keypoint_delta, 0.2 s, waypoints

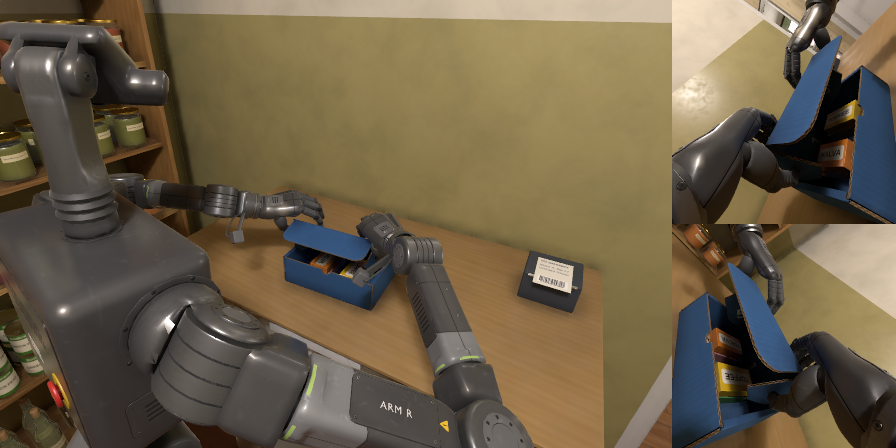R 87 474 742, 3 78 63, -48 -54 69, 46, tips 16 17 124, 21 79 126, 4 77 125, -13 78 121, -27 81 109. L -66 476 826, 49 78 38, -85 53 0, 46, tips 16 -17 124, 21 -78 125, 4 -78 125, -13 -78 121, -27 -80 109. Base. Camera 1469, 0 49 87, 100 -1 0

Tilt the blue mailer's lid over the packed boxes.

R498511494500492512503494503t500502500i500499500m500500500r500500500l500500500 L496511493510492508500494504t502497501i500500500m500500501r500500500l500500500 B500500500
